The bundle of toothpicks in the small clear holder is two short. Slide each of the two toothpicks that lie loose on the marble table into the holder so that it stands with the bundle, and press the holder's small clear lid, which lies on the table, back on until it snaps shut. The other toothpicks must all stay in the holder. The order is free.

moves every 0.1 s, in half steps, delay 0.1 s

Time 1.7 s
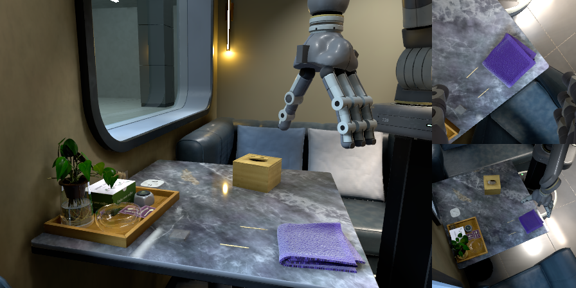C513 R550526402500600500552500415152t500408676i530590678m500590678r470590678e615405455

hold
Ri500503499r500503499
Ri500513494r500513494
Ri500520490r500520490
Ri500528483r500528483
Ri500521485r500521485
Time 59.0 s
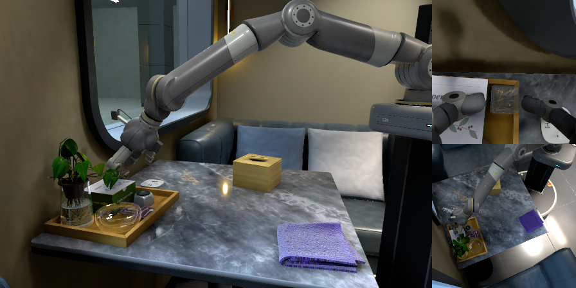C513 R432570468446582522528493596047t500464658i530622659m500534660r470621660e554467472

R500498500i500503497
R500490500i500503497r500502498
R500478500
R504464500i500503497
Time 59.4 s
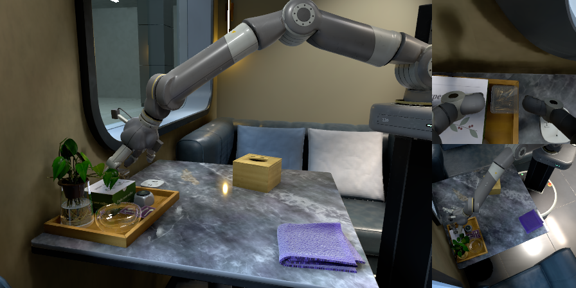C513 R431567468446581522528493596047t500463658i530620661m500534660r470624657e554466472

R510452500i500503497r500501500
R522440495i500503497
R538432491
R556428488i500503497
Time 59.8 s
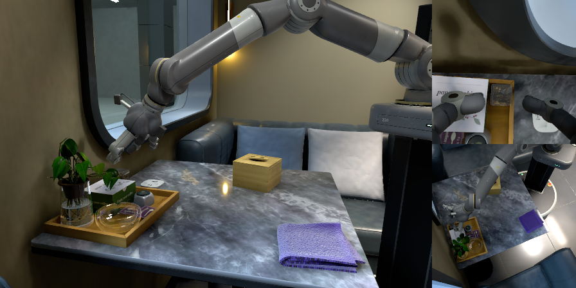C513 R436555467446581522528493596047t500463658i530618663m500534660r470625657e559454473

R568430488i500503497
R576438486i500503497
R576446484i500504496
R564460488
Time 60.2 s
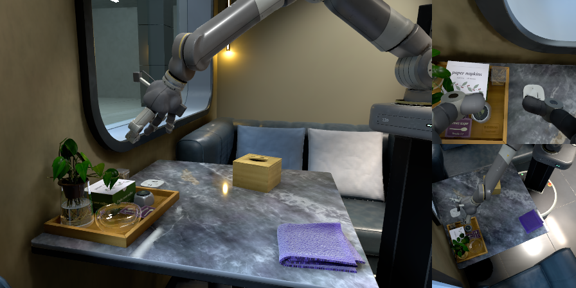C513 R452541464445581521528493596047t500463658i530615665m500534660r470625657e571434472

R548474493i500506495
R526490495
hold
Ri500505496
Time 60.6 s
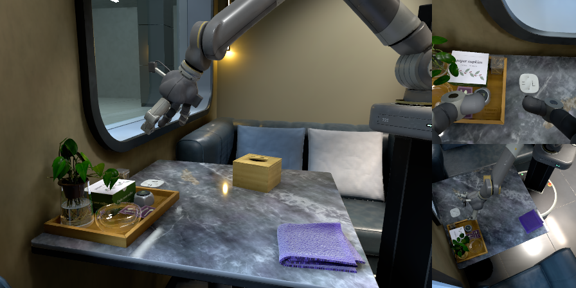C513 R459538463446581522528493596047t500463658i530618663m500534660r470625657e576429472

R500500500i500505496
Ri500505496
Ri500504496
Ri500503497
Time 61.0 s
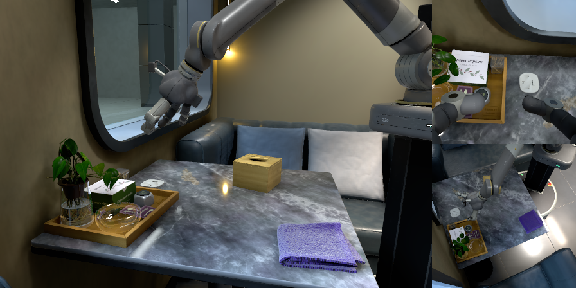C513 R459538463446582522528493596047t500463658i530622659m500534660r470625657e576429472

hold
hold
hold
hold
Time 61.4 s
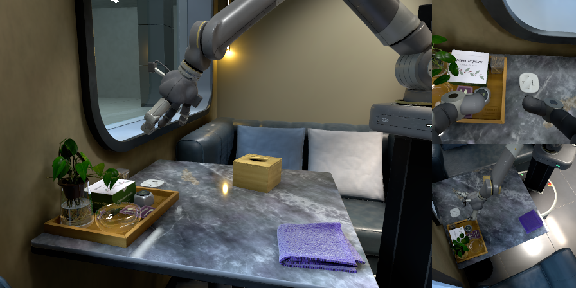C513 R459538463446582522528493596047t500463658i530624657m500534660r470625657e576429472

hold
hold
hold
hold
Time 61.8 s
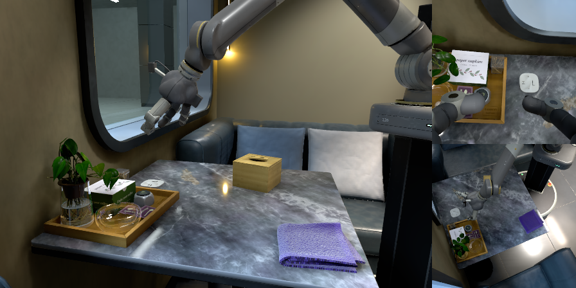C513 R459538463446582522528493596047t500463658i530624657m500534660r470625657e576429472

done
